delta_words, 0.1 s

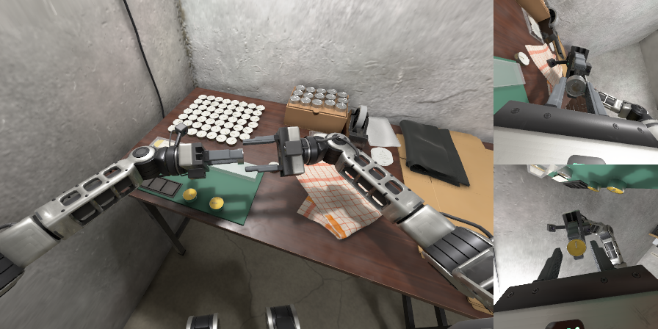R 6 342 328, -99 0 -10, 9 53 -85, 54. L -22 343 325, 100 0 9, 5 -85 -52, 36. Base. Head -6 49. Camera 1235, 0 75 66, 100 0 0

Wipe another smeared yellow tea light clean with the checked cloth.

R left 8 near 1 tipaway 0 L right 0 close 4 B500500500
